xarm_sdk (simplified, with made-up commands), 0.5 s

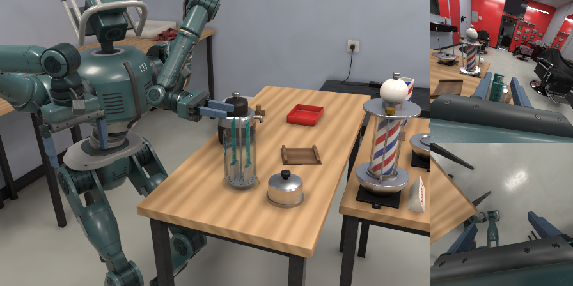R 390 -310 229, 0 0 -100, 0 -100 0, 110. L 452 91 221, 92 38 -9, 38 -93 0, 41. Base. Camera 1222 -668 644, -66 61 -43, 69 72 -4
right.set_servo_cartesian([390.3, -309.9, 229.5, -180.0, 0.0, 0.0])
right.set_gripper_position(850)
left.set_servo_cartesian([452.0, 90.8, 221.3, 178.7, -84.8, 23.5])
left.set_gripper_position(319)
base.move(0.0, 0.0, 0.0)

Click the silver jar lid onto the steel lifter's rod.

right.set_servo_cartesian([390.4, -309.5, 229.9, -180.0, 0.0, 0.0])
left.set_servo_cartesian([532.7, 109.1, 255.4, 178.4, -48.5, 26.1])
left.set_gripper_position(388)
base.move(-0.1, 0.0, 0.0)
